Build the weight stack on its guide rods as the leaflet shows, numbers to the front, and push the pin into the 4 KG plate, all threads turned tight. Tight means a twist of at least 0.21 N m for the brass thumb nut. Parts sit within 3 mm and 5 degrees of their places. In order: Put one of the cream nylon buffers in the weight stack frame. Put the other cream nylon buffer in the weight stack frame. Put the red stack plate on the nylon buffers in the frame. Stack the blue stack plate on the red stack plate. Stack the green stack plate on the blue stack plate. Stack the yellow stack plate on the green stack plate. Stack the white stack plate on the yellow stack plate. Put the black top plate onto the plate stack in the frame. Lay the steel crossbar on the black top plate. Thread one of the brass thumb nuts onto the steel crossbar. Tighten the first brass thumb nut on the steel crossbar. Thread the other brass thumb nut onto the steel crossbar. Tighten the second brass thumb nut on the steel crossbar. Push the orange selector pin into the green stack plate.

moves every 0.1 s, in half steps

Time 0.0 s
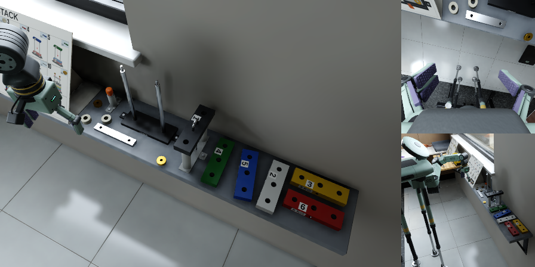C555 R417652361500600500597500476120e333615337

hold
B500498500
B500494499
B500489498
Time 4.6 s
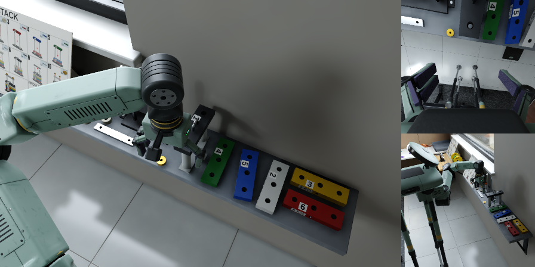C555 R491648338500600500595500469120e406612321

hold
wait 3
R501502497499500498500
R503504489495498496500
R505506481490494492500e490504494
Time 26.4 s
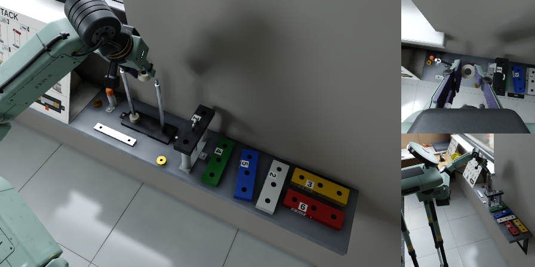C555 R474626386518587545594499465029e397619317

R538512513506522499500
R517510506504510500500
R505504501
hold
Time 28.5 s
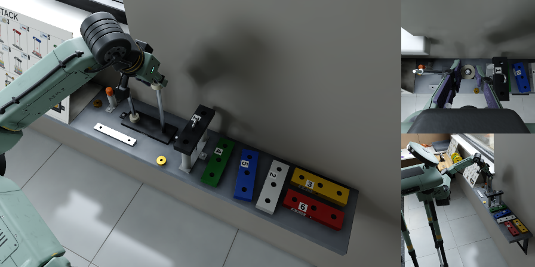C555 R479636388523586546590499456029e396626318

R500554500
R500576500
R500586500e483544491
R500590500e481546488
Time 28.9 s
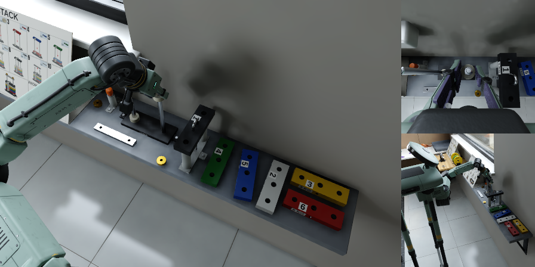C555 R479651388523586546590499456029e394635318

R500590500e485550490
R500590500e488550491
R500590500
R500588500
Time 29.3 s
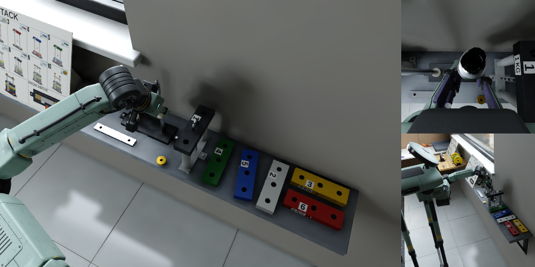C555 R479670388523586546590499456029e391645316

R500586500
R500576500e494540490
R500562500501500502500e495526491
R500546500
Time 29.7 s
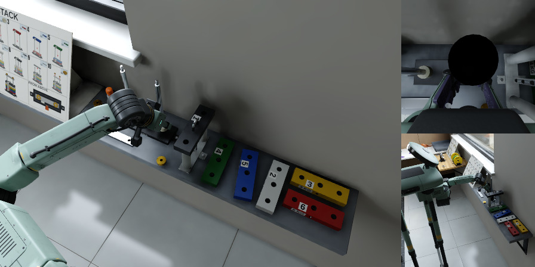C555 R479686388523586546590500456029e390654314

R500532500
R499516498
hold
hold
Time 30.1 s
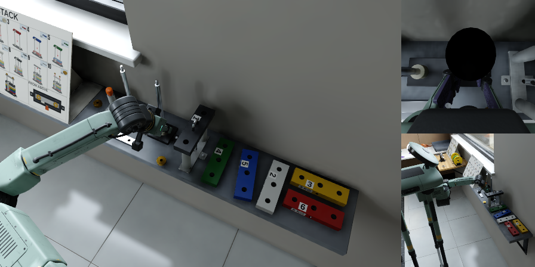C555 R479690388523585547590500456029e390656313

hold
R500500500499500498514
R500498500
R501494502
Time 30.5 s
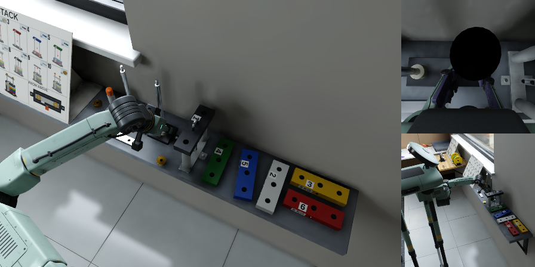C555 R479689388524585546590499456039e389656313

R499488498498500501524
R492476479
R482458457
R480432442e473468470
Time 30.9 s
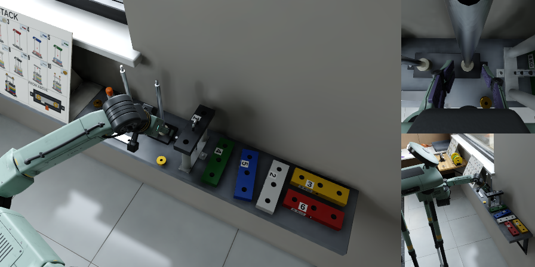C555 R476683382523586546590499456059e388654311

R486410436501502502500e479450475
R500400433499504503500
R512398430498508504500
R532406428497512506500e509430511
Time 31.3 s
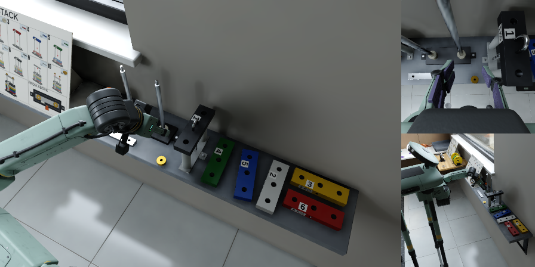C555 R477662368523586545588501453059e385643308

R551420428499518510500e526422524
R576438432496524514500e548422546
R596458439496530516500e570428563
R612482450496534516500e588438574
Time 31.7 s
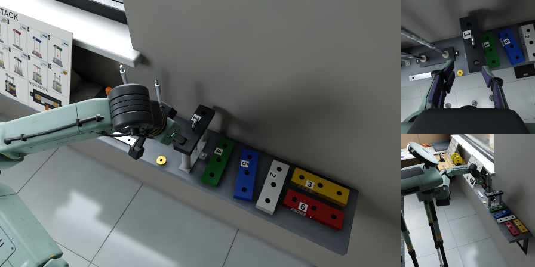C555 R494651355522589540578509438059e394628316

R618504460497536518500e600448576
R619520469497536518500e607460572
R616526473496536516500e612472564
R618532472496538516500e618480558
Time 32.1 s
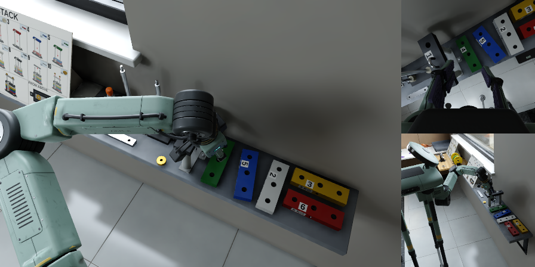C555 R519655348519593531557516419059e416619331

R619534469496540516500e621488552
R615536467496542516500e620496543
R612536466496544516500e623504535
R611538465495546515500e622508526
